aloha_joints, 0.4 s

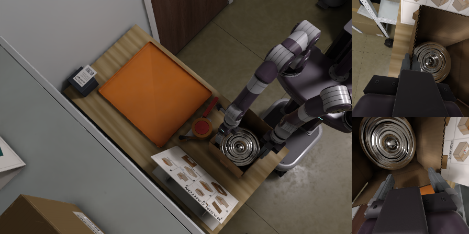R joints 1 0 69 64 3 36 -93, 490 -186 1041, 20 3 -98, 98 0 20, 94. L joints -38 23 29 113 55 -28 -20, 442 -2 1019, 61 1 -79, 1 -100 -1, 7. Torso joints 812. Base. Camera 875 24 2649, -17 -26 -95, -71 70 -7
[-0.666, 0.409, 0.505, 1.978, 0.968, -0.486, -0.349, 0.08, 0.009, -0.001, 1.204, 1.113, 0.058, 0.621, -1.624, 1.00, 0.812, 0.000, 0.000, 0.000]

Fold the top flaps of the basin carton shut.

[-0.604, 0.322, 0.629, 1.952, 0.709, -0.469, -0.108, 0.00, 0.068, 0.005, 1.200, 1.111, 0.079, 0.624, -1.698, 1.00, 0.812, 0.000, 0.000, 0.000]
